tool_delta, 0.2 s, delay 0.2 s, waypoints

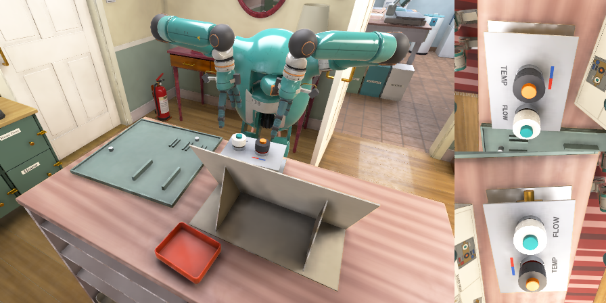R 12 396 746, 11 99 -4, 35 0 94, 126, tips 0 -75 146, 12 74 147, -12 74 147. L 170 391 685, -12 99 4, -35 0 -94, 126, tips 0 75 145, 12 -74 147, -12 -74 147. Base. Camera 1460, 1 60 80, 100 -1 0

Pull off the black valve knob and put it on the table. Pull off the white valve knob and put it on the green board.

R491500515500501501465t500519500i500476500m500476500 L489500517500500500466t500481500i500524500m500524500 B500500500
